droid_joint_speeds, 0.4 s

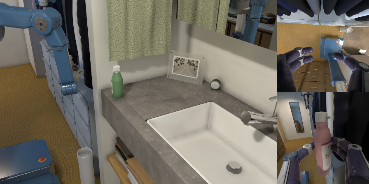R joints 97 43 90 63 -89 -85, 450 -241 931, 28 96 1, 96 -28 0, 35, tips 0 -26 144, 12 26 146, -12 26 146. L joints 168 0 124 0 -43 90, 434 224 1109, 0 0 -100, 0 -100 0, 46, tips 0 32 130, 12 -31 131, -12 -31 131. Torso joints 789. Camera 134 -1638 1495, 42 79 -45, 88 -47 0

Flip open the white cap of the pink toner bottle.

[0.04, -0.82, 0.16, 0.50, 0.03, -0.12, 0.84, 0.000, 0.000, 0.000, 0.000, 0.000, 0.000, 0.000, 0.000, 0.000, -0.46, -0.08, -0.31, 0.64, -0.20, 0.57, 0.63, 0.000, 0.000, 0.000, 0.000, 0.000, 0.000, 0.000, 0.000, 0.000, 0.000]
